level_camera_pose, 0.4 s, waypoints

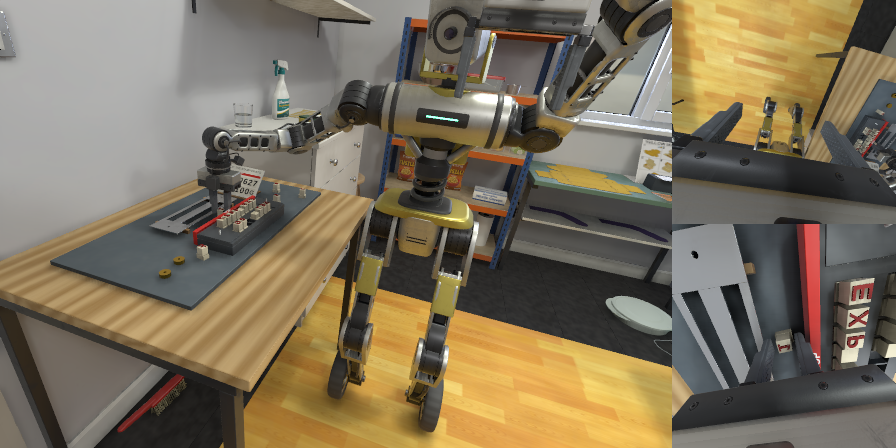R -302 448 961, 0 100 0, 97 0 -24, 30. L 230 27 495, 0 100 0, -95 0 31, 110. Base. Camera 491, 4 43 90, 100 -9 0
R425612490500600500597500476030 L558507374500600500405500531110 B500500500

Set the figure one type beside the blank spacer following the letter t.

R425613490500600500597500477012
